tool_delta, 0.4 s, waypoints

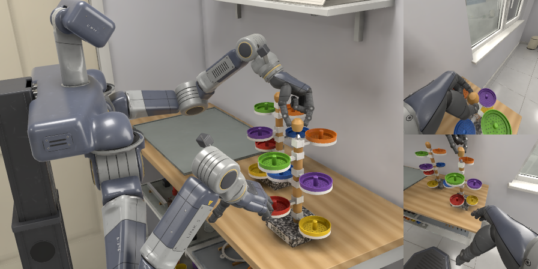R 41 559 908, -27 87 41, 90 8 42, 96, tips 15 -12 123, 21 106 124, 4 106 125, -13 107 122, -28 104 102. L 220 439 1141, -4 88 -47, -100 0 9, 16, tips 15 -24 124, 15 -66 126, 7 -45 63, -10 -43 56, -22 -42 51. Base. Camera 1631, -3 37 93, 100 7 0

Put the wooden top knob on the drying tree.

R500500500t500500500 L497499506500500500485t500488497i502511496m500500500r500500500l500500500 B500500500
